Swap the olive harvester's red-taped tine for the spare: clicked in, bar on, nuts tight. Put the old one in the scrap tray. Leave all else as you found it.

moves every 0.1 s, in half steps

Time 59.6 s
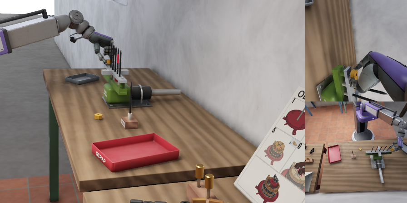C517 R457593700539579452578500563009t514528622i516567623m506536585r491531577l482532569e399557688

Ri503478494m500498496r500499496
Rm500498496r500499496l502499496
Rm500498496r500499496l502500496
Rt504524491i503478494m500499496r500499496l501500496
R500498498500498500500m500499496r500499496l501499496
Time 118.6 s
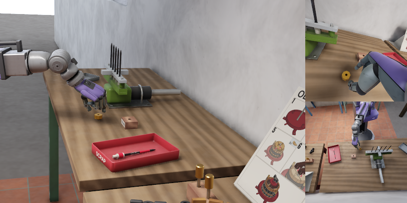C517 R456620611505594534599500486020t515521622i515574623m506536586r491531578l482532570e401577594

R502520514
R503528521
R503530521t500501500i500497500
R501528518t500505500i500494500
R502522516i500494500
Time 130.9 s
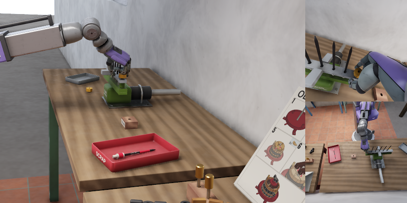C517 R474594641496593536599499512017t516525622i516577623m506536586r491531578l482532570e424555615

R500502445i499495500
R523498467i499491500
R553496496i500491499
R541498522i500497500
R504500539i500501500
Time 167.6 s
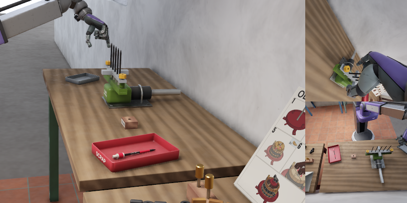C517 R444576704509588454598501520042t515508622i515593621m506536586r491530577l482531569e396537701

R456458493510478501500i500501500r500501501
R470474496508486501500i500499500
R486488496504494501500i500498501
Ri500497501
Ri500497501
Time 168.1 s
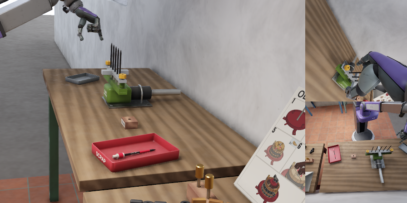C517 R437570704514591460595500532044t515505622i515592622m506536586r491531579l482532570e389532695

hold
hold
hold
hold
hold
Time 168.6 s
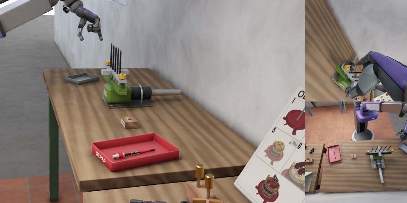C517 R437570704513591460595500532043t515505622i515590622m506536586r491531579l482532570e389532695

hold
hold
hold
hold
hold
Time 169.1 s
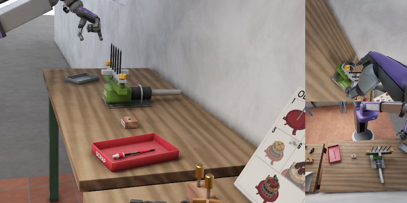C517 R437570704513591460595500532043t515505622i515590622m506536586r491531579l482532570e389532695

done
